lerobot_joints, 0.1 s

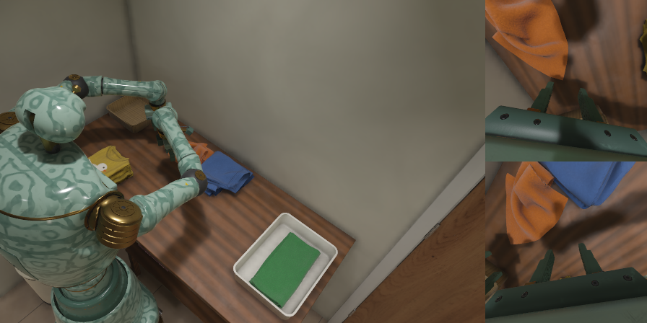R joints 74 3 -71 79 101 -124 -36, 501 28 137, 8 0 -100, -54 -84 -5, 48. L joints 88 28 -89 71 109 -96 -56, 594 181 122, 7 -1 -100, -77 63 -6, 48. Torso joints 319. Base. Camera -173 -726 1249, 57 34 -75, 61 -78 10
{"right_j1.pos": 73.9, "right_j2.pos": 3.0, "right_j3.pos": -70.9, "right_j4.pos": 79.2, "right_j5.pos": 101.2, "right_j6.pos": -123.7, "right_j7.pos": -35.7, "right_grip.pos": 43, "left_j1.pos": 87.6, "left_j2.pos": 27.5, "left_j3.pos": -89.5, "left_j4.pos": 71.4, "left_j5.pos": 109.1, "left_j6.pos": -95.9, "left_j7.pos": -55.6, "left_grip.pos": 43, "t1.pos": 319.1, "forward.pos": 0.0, "left.pos": 0.0, "turn_left.pos": 0.0}

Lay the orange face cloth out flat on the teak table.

{"right_j1.pos": 74.0, "right_j2.pos": 2.5, "right_j3.pos": -70.4, "right_j4.pos": 76.6, "right_j5.pos": 100.3, "right_j6.pos": -123.3, "right_j7.pos": -33.1, "right_grip.pos": 43, "left_j1.pos": 87.3, "left_j2.pos": 26.8, "left_j3.pos": -89.4, "left_j4.pos": 70.1, "left_j5.pos": 108.8, "left_j6.pos": -95.6, "left_j7.pos": -55.8, "left_grip.pos": 44, "t1.pos": 318.7, "forward.pos": 0.0, "left.pos": 0.0, "turn_left.pos": 0.0}
